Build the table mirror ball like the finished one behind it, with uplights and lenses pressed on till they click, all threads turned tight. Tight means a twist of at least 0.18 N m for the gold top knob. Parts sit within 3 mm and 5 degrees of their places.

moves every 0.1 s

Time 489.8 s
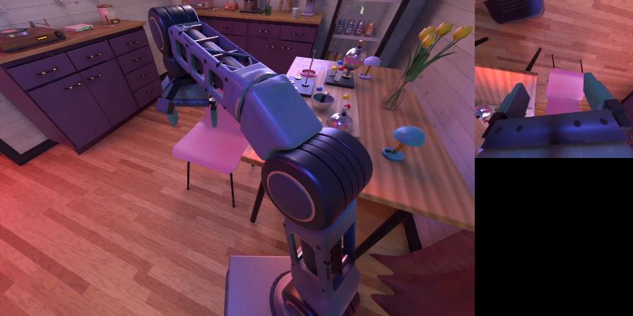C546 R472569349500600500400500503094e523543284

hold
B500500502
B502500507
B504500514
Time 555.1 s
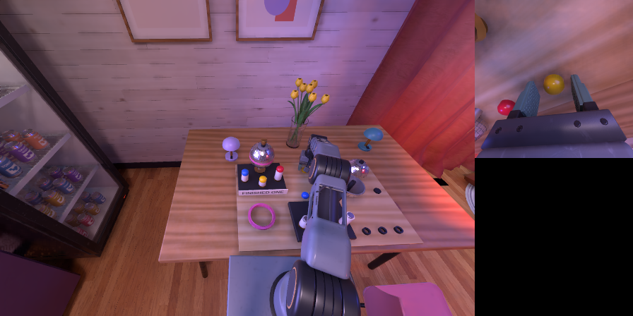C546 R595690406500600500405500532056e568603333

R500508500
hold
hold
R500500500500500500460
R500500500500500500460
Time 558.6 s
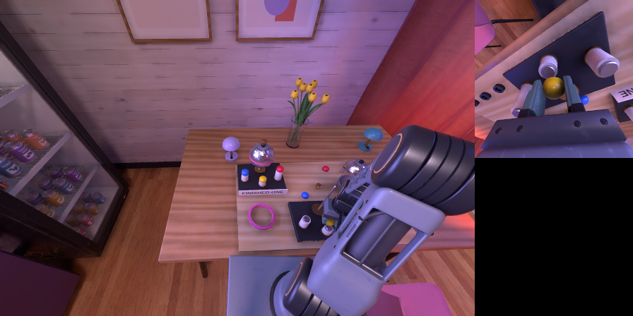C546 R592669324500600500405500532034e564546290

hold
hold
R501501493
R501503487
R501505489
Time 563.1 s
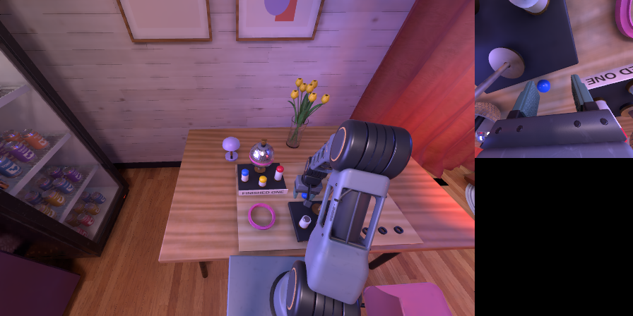C546 R575676358499600500401499516057e559557310

R528520525
R520513516
R512508508501500499500
R506504503
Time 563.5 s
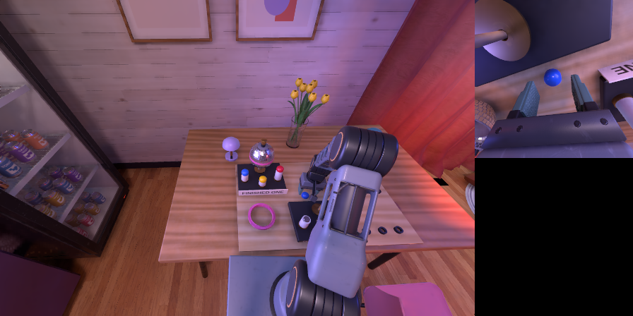C546 R584683365499600500401499514057e564565316

R502501501
hold
hold
R500508501
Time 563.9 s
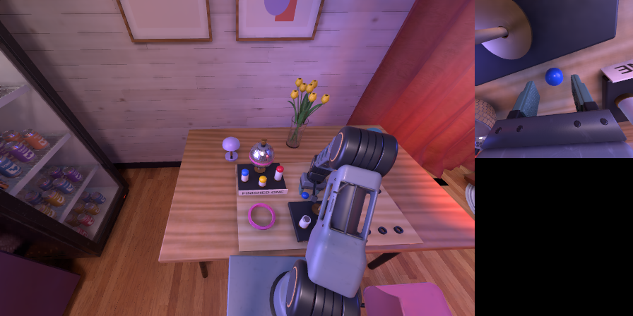C546 R585683366500600500401500514057e564566317

R500515501
R500518501
R500517500
R500510500
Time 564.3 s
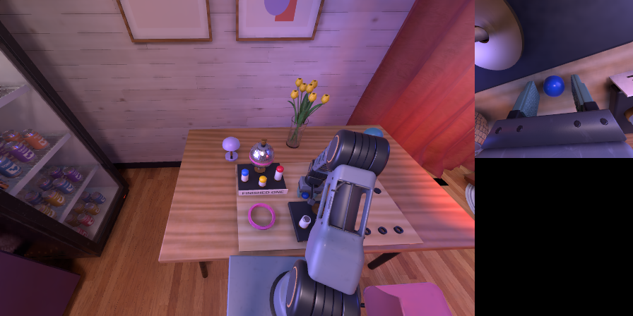C546 R585691366500600500401500514057e566570320

R500503500
hold
R500500500500500500460
R500500500500500500460
R500500500500500500460
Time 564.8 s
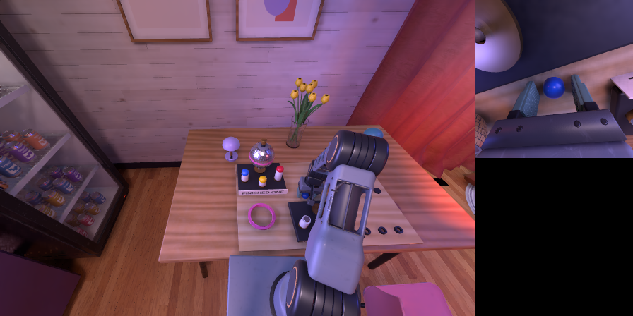C546 R585691366500600500401500514055e566571320

hold
R500500500500500500460
R500500500500500500460
hold
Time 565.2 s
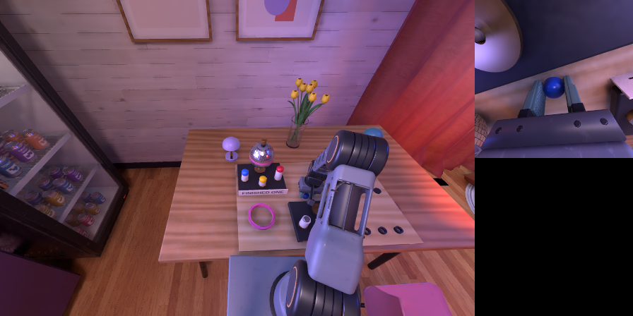C546 R585691366500600500401500514034e566571320

hold
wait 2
R500493500500499500500
R497486499500498500500
R488479495500493500500
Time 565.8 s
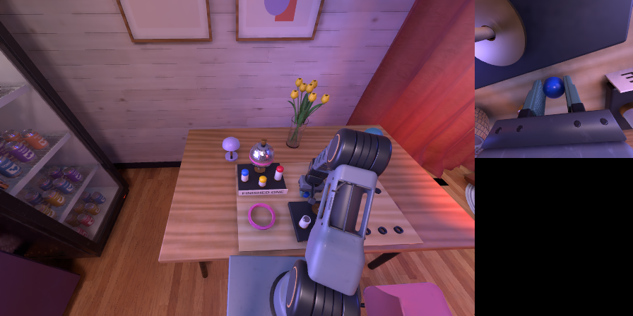C546 R583687365500600500401500511034e565569319

R478475489500487500500
R473472477500480500500
R473473465500475501500
R480475456499475501500
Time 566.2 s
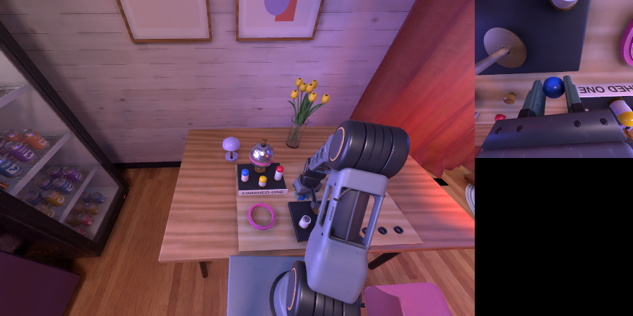C546 R572675354500600501402500479034e558556309

R487476452499478500500
R495479453500487500500
R502483458500495500500
R506489470
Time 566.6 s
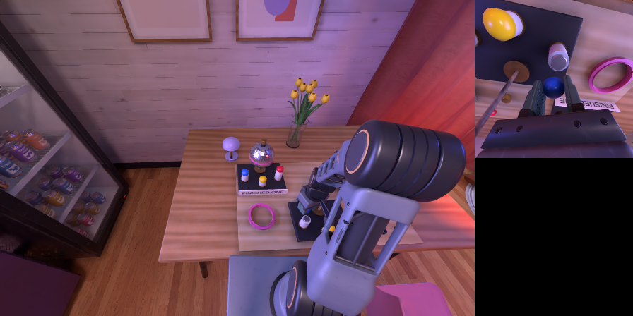C546 R571666335500600501407500463034e554545292

R506495483
R504498493499500500500
hold
hold
hold
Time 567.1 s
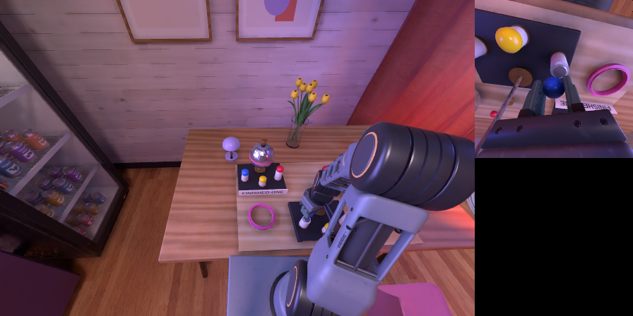C546 R572665332500600500407500463034e554543289

R498502493
R496503487
R496506489
R497510494
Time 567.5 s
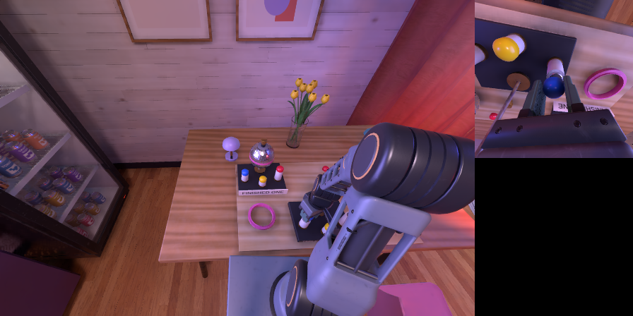C546 R571666328500600500407500463034e553543288

R499512498
R500512500
R500512500
R500512500
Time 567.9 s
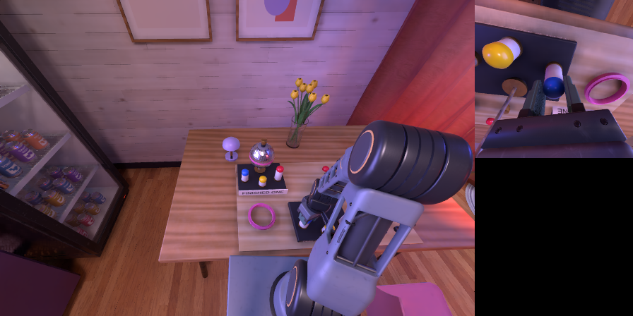C546 R570671328500600500407500463034e555545292

R500512500
hold
hold
hold
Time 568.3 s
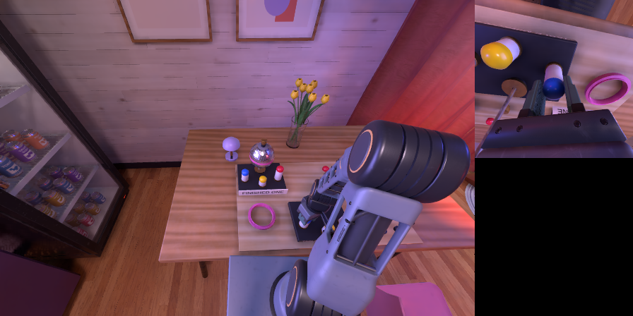C546 R570671328500600500407500463034e555545293

R500505500
R500500500
R500499500
hold
hold
R500499500500500500515
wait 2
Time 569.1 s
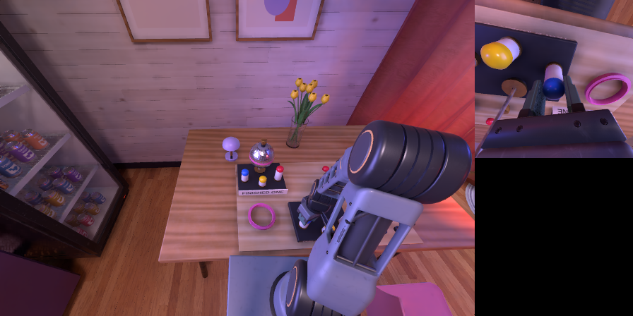C546 R570671327500600500407500463034e555545292

hold
hold
hold
hold
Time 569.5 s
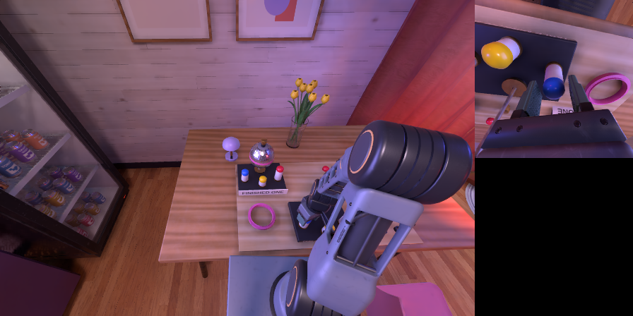C546 R570671327500600500407500463049e555545292

hold
R500497500
R500491500
R500486505
R500485516
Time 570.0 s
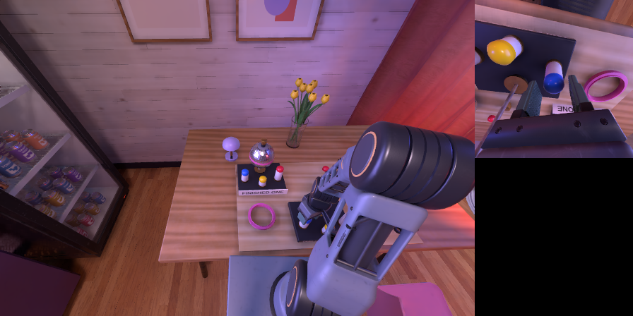C546 R570667328500600500407500463049e553543289

R499488531
R498492546
R499497556500500500508
R500502559
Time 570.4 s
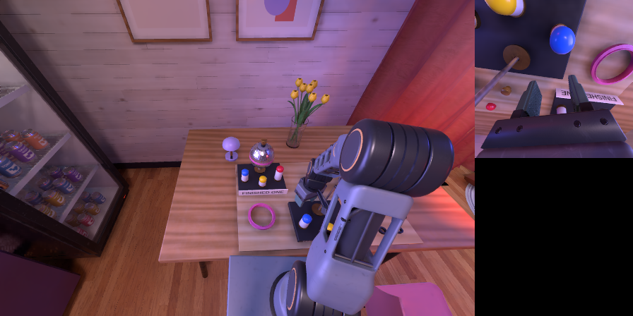C546 R570663347500600500407500463049e553547296

R505506558
R514510556500499501500
R525513550500493501500
R538513542501484500500
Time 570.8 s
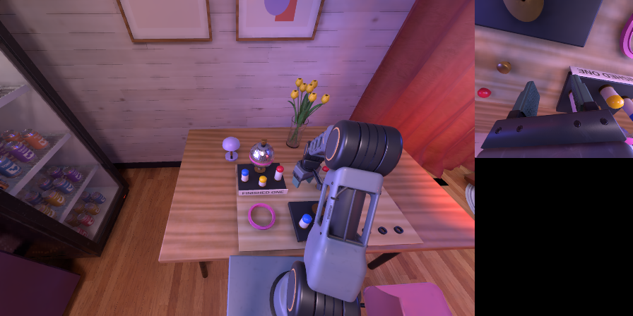C546 R576668371499600499409499459057e558559312

R548511533501477500500
R554509524500473500500
R557507519500475499500
R559505516501481499500
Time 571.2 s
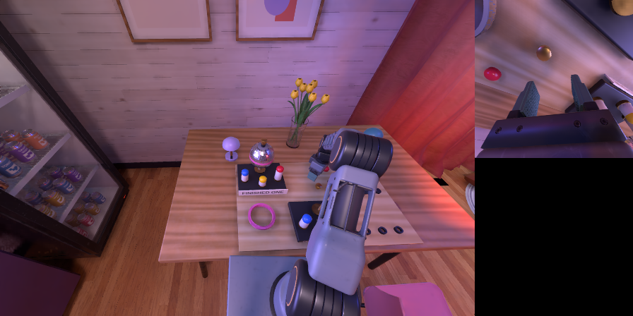C546 R598672383499600499430499429057e569573320

R557503514501488500500
R553502512
R542501510
R529501506
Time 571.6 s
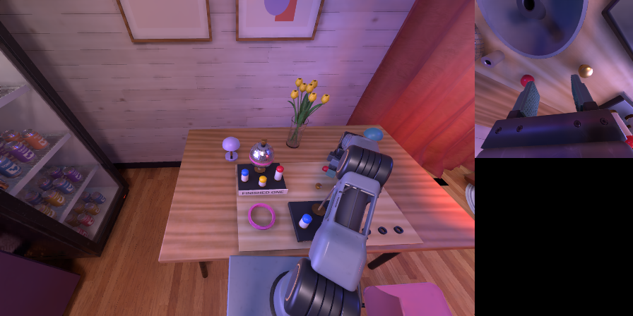C546 R620673388499600499438499422057e580587323

R516500503
hold
R501500500
hold
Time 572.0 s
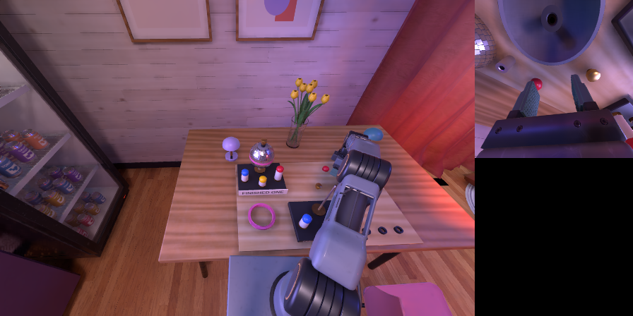C546 R625673389500600500438499422057e582590323

hold
B504500500
B517500500
B532500500
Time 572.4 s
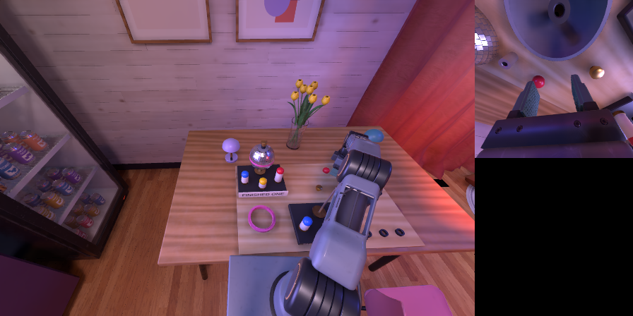C546 R625672389500600500437500422057e582590322

B540500500
B538500500
B527500500
hold
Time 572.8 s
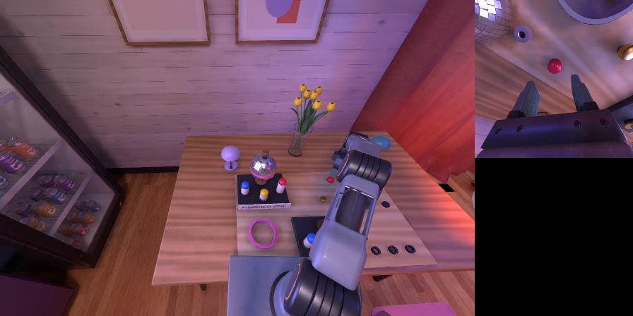C546 R625673389500600499438499422057e582590322

hold
R500500498 B500500500
R500509500
R500519500
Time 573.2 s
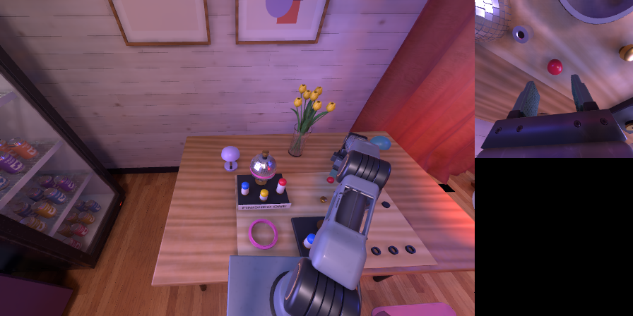C546 R624676389500600499438499422057e582591323

R500529498
R500536498501499500500
R500532500
R500521500
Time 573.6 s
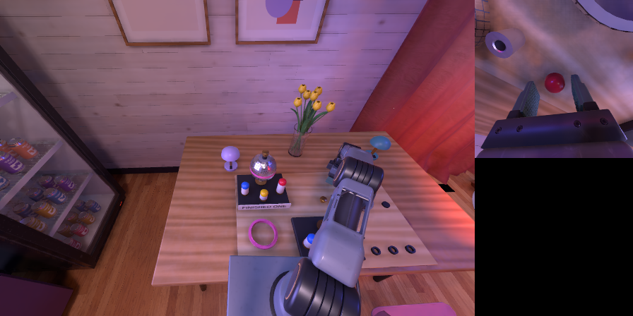C546 R624689388499600500438500421057e583599325

R500511500
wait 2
R499500500500500500460
R500500500500500500460
R500500500500500500460
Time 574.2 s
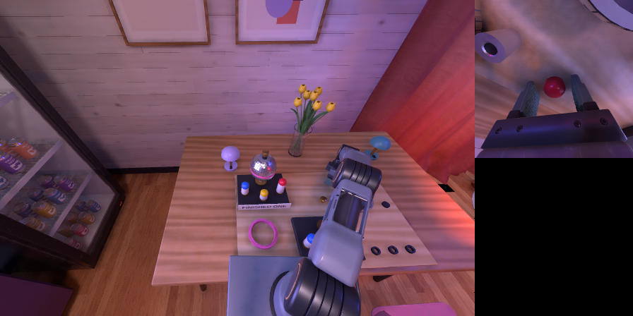C546 R624691388500600500438500421057e583601325

hold
R500500500500500500460
R500500500500500500460
R500499500500500500465
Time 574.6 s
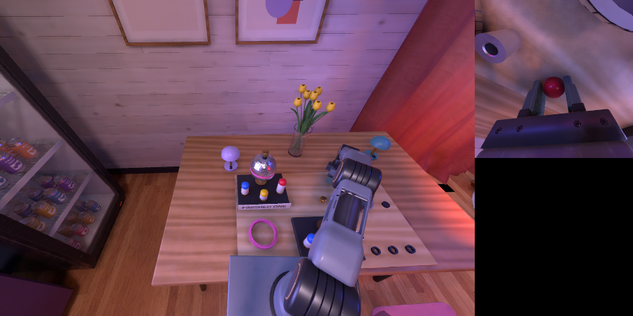C546 R624691388500600500438500421034e583601325

hold
hold
hold
R499493498
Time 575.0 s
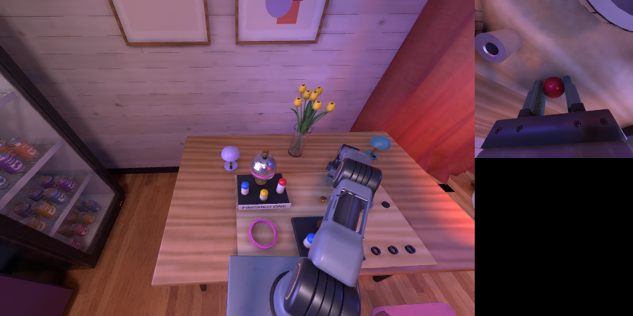C546 R624691388499600500438500421034e583601325

R498485494
R495476482
R492472468
R489471455
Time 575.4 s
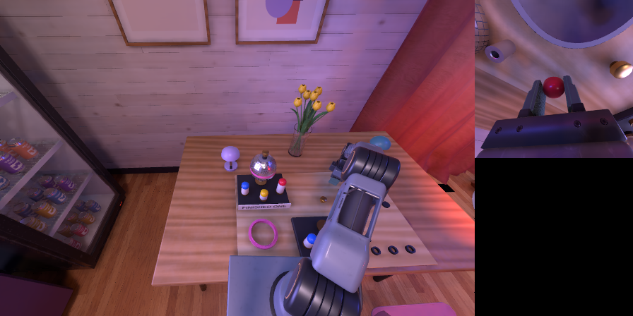C546 R622680378500600501438501421034e582585321

R488473447
R488476444
R489480443
R490482442
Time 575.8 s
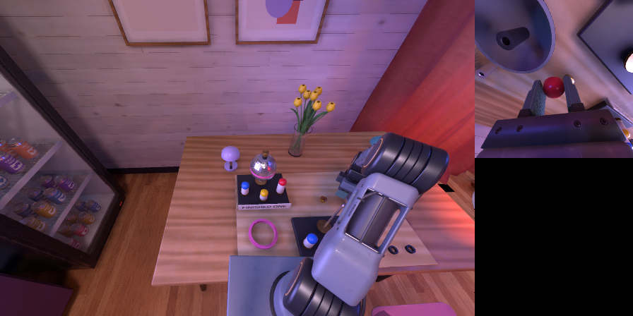C546 R616670354500600501438501421034e578563307

R491484441
R492486440
R494487441
R496488445
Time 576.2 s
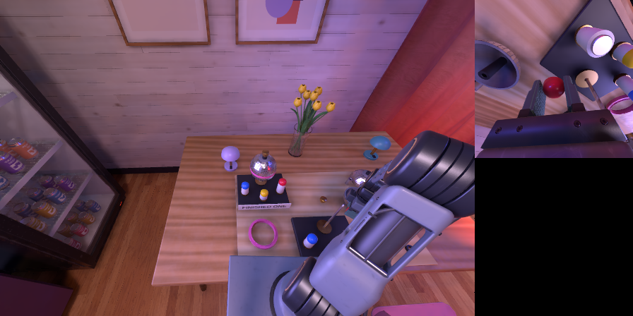C546 R613663328500600501438501421034e572550291

R497489451
R498492465
R499495479
R500498490
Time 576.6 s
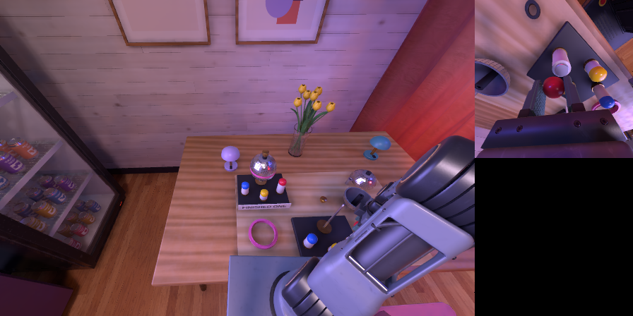C546 R612660314500600501438500421034e568545281

hold
hold
hold
R501501493
R502503486
